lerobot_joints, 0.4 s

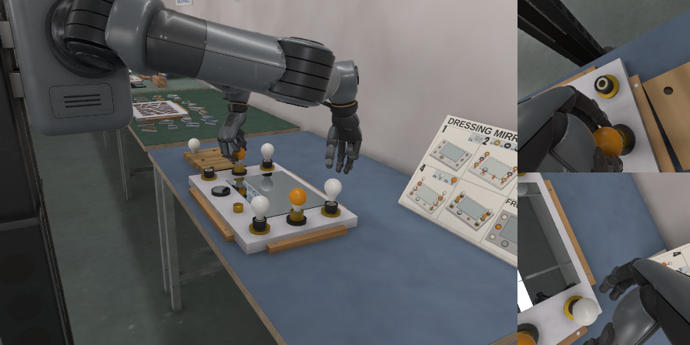R joints 67 45 -73 89 69 -72 30, 612 -113 164, -33 -26 -91, 82 40 -41, 68, tips 17 4 123, 27 89 124, 6 89 124, -13 40 66. L joints 55 71 -74 111 91 -71 -113, 496 257 101, 42 6 -91, 85 33 41, 36, tips 18 -17 124, 26 -69 125, 6 -69 125, -13 -42 57. Torso joints 739. Base. Camera 19 -869 507, 41 84 -36, 90 -44 1
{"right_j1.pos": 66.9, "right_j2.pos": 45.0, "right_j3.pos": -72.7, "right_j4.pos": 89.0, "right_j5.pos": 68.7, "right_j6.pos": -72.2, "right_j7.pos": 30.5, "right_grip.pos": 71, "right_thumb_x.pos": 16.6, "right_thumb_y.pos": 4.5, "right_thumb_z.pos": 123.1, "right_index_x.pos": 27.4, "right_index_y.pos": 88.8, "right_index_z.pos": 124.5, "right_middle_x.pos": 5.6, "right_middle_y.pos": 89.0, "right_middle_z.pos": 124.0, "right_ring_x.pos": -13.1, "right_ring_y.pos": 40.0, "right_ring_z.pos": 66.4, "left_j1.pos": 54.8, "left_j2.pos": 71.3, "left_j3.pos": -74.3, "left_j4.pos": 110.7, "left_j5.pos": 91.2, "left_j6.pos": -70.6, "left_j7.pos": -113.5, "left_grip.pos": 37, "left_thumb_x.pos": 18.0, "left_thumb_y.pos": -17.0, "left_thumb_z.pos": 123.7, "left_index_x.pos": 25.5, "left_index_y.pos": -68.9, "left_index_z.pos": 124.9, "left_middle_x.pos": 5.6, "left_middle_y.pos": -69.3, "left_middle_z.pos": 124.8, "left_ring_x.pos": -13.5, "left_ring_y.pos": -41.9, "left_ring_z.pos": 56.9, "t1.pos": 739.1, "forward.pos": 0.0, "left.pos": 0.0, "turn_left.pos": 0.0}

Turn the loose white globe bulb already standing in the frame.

{"right_j1.pos": 66.9, "right_j2.pos": 44.8, "right_j3.pos": -72.8, "right_j4.pos": 88.7, "right_j5.pos": 68.7, "right_j6.pos": -72.1, "right_j7.pos": 30.4, "right_grip.pos": 71, "right_thumb_x.pos": 16.7, "right_thumb_y.pos": 4.4, "right_thumb_z.pos": 123.2, "right_index_x.pos": 27.1, "right_index_y.pos": 89.0, "right_index_z.pos": 124.2, "right_middle_x.pos": 5.6, "right_middle_y.pos": 88.8, "right_middle_z.pos": 124.0, "right_ring_x.pos": -13.3, "right_ring_y.pos": 40.4, "right_ring_z.pos": 65.8, "left_j1.pos": 57.5, "left_j2.pos": 70.1, "left_j3.pos": -77.9, "left_j4.pos": 110.2, "left_j5.pos": 87.7, "left_j6.pos": -78.0, "left_j7.pos": -151.1, "left_grip.pos": 19, "left_thumb_x.pos": 15.0, "left_thumb_y.pos": -37.9, "left_thumb_z.pos": 119.6, "left_index_x.pos": 24.5, "left_index_y.pos": -56.9, "left_index_z.pos": 121.8, "left_middle_x.pos": 5.6, "left_middle_y.pos": -59.7, "left_middle_z.pos": 121.6, "left_ring_x.pos": -13.4, "left_ring_y.pos": -42.4, "left_ring_z.pos": 56.3, "t1.pos": 739.8, "forward.pos": 0.0, "left.pos": 0.0, "turn_left.pos": 0.0}
